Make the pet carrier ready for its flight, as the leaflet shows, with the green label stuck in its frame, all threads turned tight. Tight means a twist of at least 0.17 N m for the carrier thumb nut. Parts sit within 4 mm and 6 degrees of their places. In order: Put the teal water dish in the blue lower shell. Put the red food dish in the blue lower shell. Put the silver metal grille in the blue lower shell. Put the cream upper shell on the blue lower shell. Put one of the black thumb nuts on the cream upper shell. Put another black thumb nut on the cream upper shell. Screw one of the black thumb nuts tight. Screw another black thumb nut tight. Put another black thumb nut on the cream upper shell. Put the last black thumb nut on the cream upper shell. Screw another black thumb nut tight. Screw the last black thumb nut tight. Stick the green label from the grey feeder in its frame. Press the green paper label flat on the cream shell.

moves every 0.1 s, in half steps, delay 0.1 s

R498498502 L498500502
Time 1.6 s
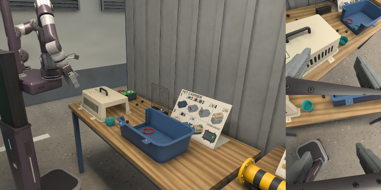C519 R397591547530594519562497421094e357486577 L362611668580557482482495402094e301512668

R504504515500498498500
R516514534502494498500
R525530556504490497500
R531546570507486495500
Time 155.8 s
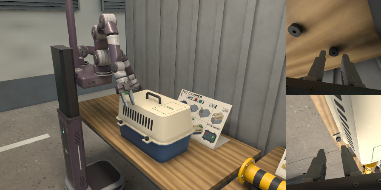C519 R477618533530587462589489545034e445505581 L494685742538592497510499600034e441572725

L499486506513498496511
L498494498
L501502492496502501500
L503508492487504504500
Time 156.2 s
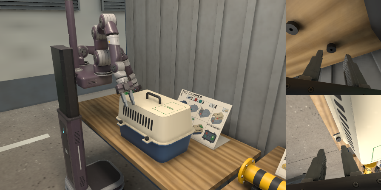C519 R477618533530587462589489545034e445505581 L494683742541591504508492599045e442570724

L499512496487502506500
hold
hold
hold
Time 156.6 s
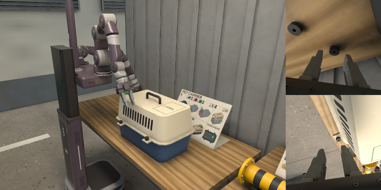C519 R477618533530587462589489545034e445505581 L495685742538593497510499600045e441573725

L500516500
L502532502
L504532502
L504526500498500500471
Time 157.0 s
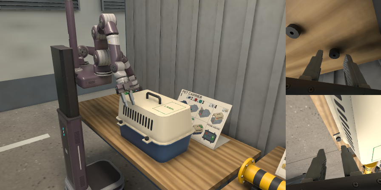C519 R477618533530587462589489545034e445505581 L495689742538593497510499599045e440579724

L502516498
hold
L498504500
hold
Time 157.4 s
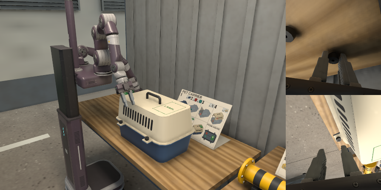C519 R477618532530587462589489545034e445505581 L496692742538593496510500600024e440582724

hold
R509474511502496502500 L498490500502500500490
R521452525503492504500 L498474500
R539444545503488504500 L498454504
R553448563505484505500 L493446511500502500500
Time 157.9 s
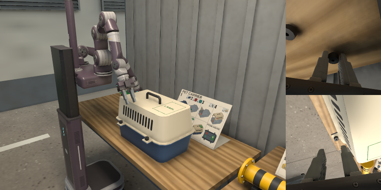C519 R481611536529589464587491548034e445499586 L496688742538593497510499600024e441576724

R559454578507482507500 L482442530506504497500
R560464584507480507500 L470442547511506493500
R559474590507478505500 L455440553515508494500
R557482596507478505500 L443438551517510496500
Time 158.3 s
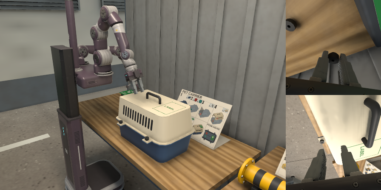C519 R494602552529591471580493559034e447492595 L492676749541591501513493599024e438561730

R552488599507478505500 L429442535514510500500
R547492605507476505504 L419448520510512503500
R543498606507476505500 L414458513505512507500
R539504610510476503507 L414464513503510508500
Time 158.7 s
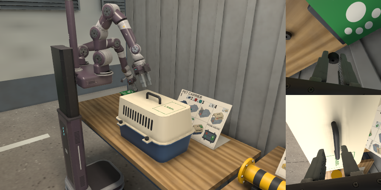C519 R505599574529594480570494571038e449491602 L477664757541591507521483596024e431546736

R532508613510474503500 L432472512501508506500
R526512614508474503500 L455478508501506504500
R520520611508474501500 L477488503
R514524611508474501500 L492496501500500502500
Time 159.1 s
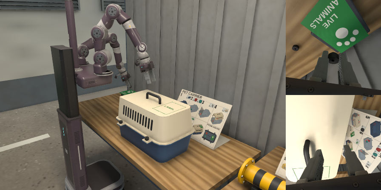C519 R512601597529595489556492582045e454492607 L465659759538592506527483595024e426540739

R508528612506474501500
R502532609506474501500
R494536610506472501500 L498498498
R489540607504472499500
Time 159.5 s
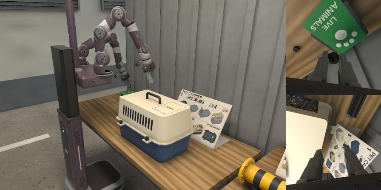C519 R515607621529596498540490591045e460496616 L464659759537593506527483595024e426540739

R485544603504474499500
R481546600504474499500
R478550598502474498500
R474554597502474498500
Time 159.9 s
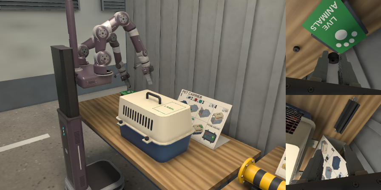C519 R513617643530595504521489597045e461505626 L464659759537593506527483595024e426540739

R472556595502474498500
R470556591500476498500
R467560589500476496500
R465562584500476496500
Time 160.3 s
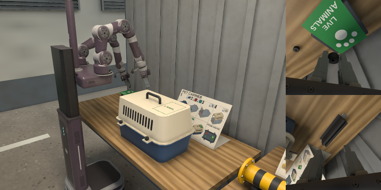C519 R507629663531595508503490599045e460519636 L464659759537593506527483595024e426540739

R465562582499476496500
R465564582499476496500e495562556
R464566580499478496500e493566556 Le502502500
R462566578497478496500
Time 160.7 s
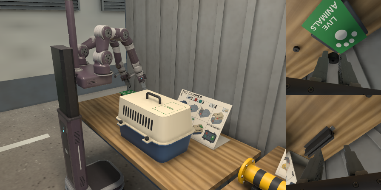C519 R501643682532594512486493599045e458533647 L464659759537593506526483595024e426540739

R462566576497478496500
R463568574499480496500
R461570572499482496500
R461574570497482496500
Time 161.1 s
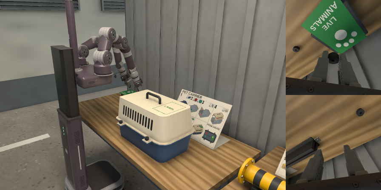C519 R493658699533593513471497596045e454549659 L464659759537593506527483595024e426540739

R463574568499482496500
R464574566498484498500
R466568558500490498500
R472562549
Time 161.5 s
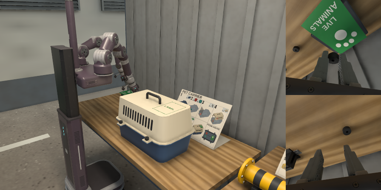C519 R485674714534593514460501592045e450567669 L464659760537593506527483595024e426540739

R479550536502498500500
R487536523
R493520509 L499498496
hold
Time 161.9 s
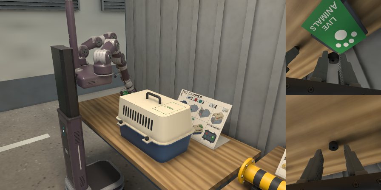C519 R482684721534593514459501591045e448576672 L464659760537593506527483595024e426540739

hold
R500498498
hold
hold
hold
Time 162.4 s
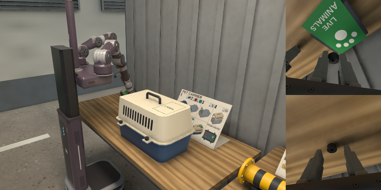C519 R482685721534593515459500591045e448577672 L464659760537593506527483595024e426540739

L500498496
R501498494 L501498494
hold
hold
L499498496
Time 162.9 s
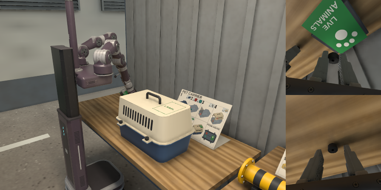C519 R482685721534593515459500591045e449576672 L464659759537593506527483595024e426540739

hold
R502504498
R512516501
R516526502
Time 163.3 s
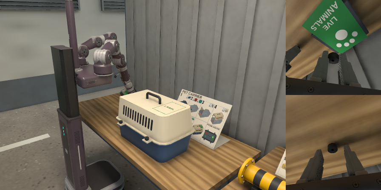C519 R482686721534593515459500591045e449578672 L464659759537593506527483595024e426540739

R512526501
R506520499500500498471
R502510498
R498502498
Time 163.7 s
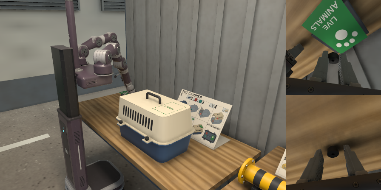C519 R485691722534593514459501591025e450584672 L465659759537593506527483595024e426540739

R498500498
hold
hold
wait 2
R500484498
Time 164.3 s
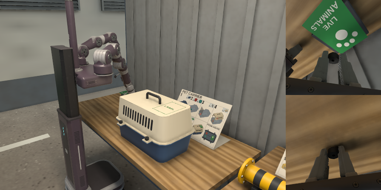C519 R485691722535593514459501591024e450584672 L464659759537593506527483595024e426540739

R500466496
R505450491500506502500
R511444479500512502500
R523444463498522500500
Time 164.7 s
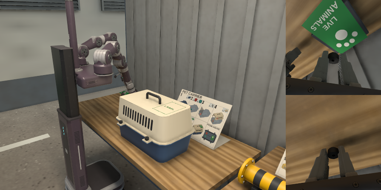C519 R486684721534593514462500592024e451574671 L464659759537593506527483595024e426540739

R535450446496532500500
R540456440496536500500
R538460440498536500500
R535464442498536500500
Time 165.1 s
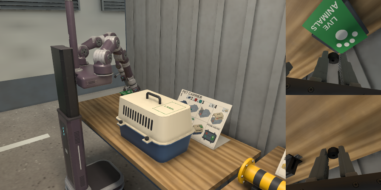C519 R493674710536593505483501599024e455564667 L464659759537593506527483595024e426540739

R534468442498536500500
R534470442498538500500
R533472444498538498500
R529476443498536498500
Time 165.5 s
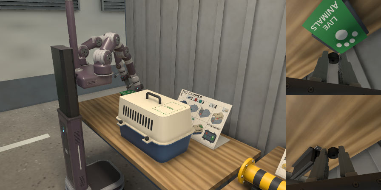C519 R500667698536593495511502599024e459558663 L464659759537593506527483595024e426540739

R529476443498536498500
R529478443500536498500
R527480443500536498500
R526480441500536500500
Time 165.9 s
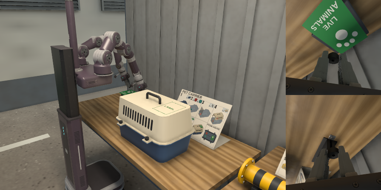C519 R506663686534593485537501593024e463554658 L464659759537593506527483595024e426540739

R523480442500534500500
R524482440500534500500
R522482440502536500500
R522478438502536500500
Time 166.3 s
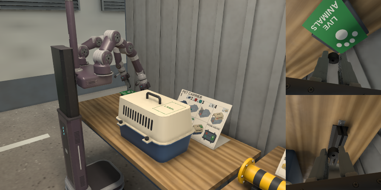C519 R512659673529593477560501580024e467551653 L464659759537593506527483595024e426540739

R522474438500536500500
R522472438498536500500
R522466438500536500500
R522460438500534500500
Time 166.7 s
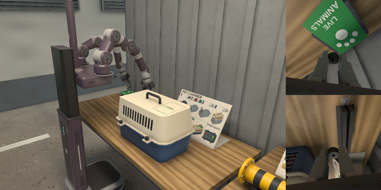C519 R517653660522593471579500561024e471545646 L465659759537593506527483595024e426540739

R522454440498534500500
R518456454498528502500
R512460467498520502500
R504476482498510500500
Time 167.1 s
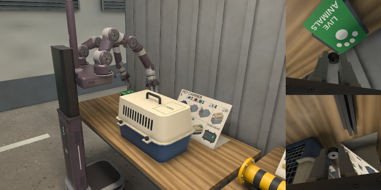C519 R521644649514593467591501541024e474539641 L465659759537593506527483595024e426540739

L498498498
hold
hold
hold
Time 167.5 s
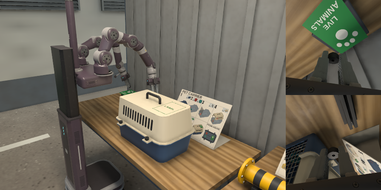C519 R522642648513593466592501539024e474539640 L465659759537593506527483595024e426540739

hold
R498498500
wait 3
B500497500
B500489500
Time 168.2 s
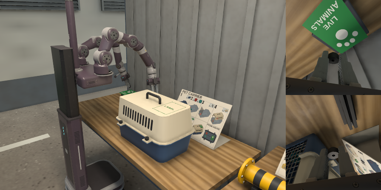C519 R522642648513593466592501539024e474539640 L465659759537593506527483595024e427540738

B500477500
B500464500
R505502491 B500453500
B500446500
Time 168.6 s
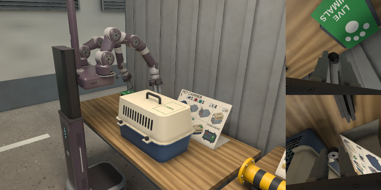C519 R530642637513593466592501539024e483539628 L473659748538593506527483595024e435540727

B500440500
B500437500
B500437500
B500437500
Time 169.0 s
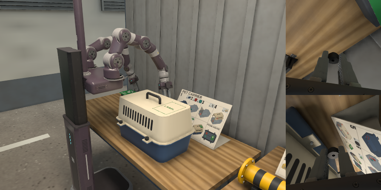C519 R546642615513593466592501539024e499539607 L489659726537593506527483595024e451540706

B500442500
B500450500
B500458499
B500468500
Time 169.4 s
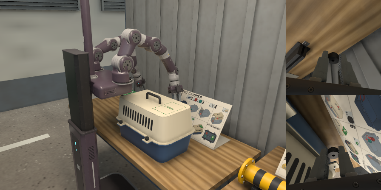C519 R561643596513593467592501539024e512539589 L504658707537593506527483595024e465540687

B500481500
hold
hold
hold
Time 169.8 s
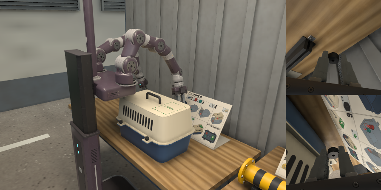C519 R563642593513593466592501539024e515539585 L506659704537593506527483595024e468540684

hold
hold
hold
hold
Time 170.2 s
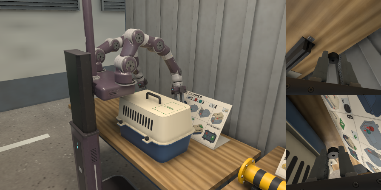C519 R563642593513593466592501539024e515539585 L506659704537593506527483595024e468540684

hold
hold
R498482488502506498500 L498478484504506500500
R500466470504512499500 L502454464510514503500
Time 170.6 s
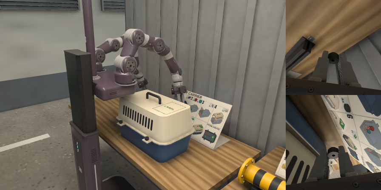C519 R563641592513593467593500537024e515538584 L506657703537593506528482594024e468538682

R503462444504520499500 L509440441516520504500
R508470422504528499500 L516438423519526506500
R514486417504530500500 L522444418519530508500
R518502422502530500500 L528452419517530508500
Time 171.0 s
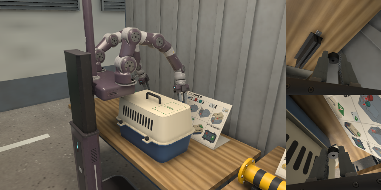C519 R565635578508595469598499519024e516532575 L510644689535593512546472584024e470526668

R519518428498532500500 L532458423517532510500
R518532434496530501500 L534462426515532512500
R511544443494526501500 L535466426511532511500
R504550454492524501500 L540470424509534511500
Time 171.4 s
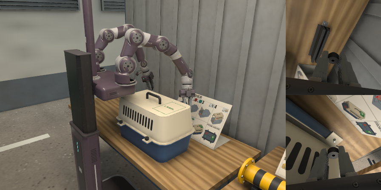C519 R569642563499594466600500497024e523538570 L518636673531594514566468568024e468521651

R499544474494518499500 L539476426506534513500
R497536490496512500500 L541482427502534514500
R498520498 L541488429498532514500
L539492430492532513500
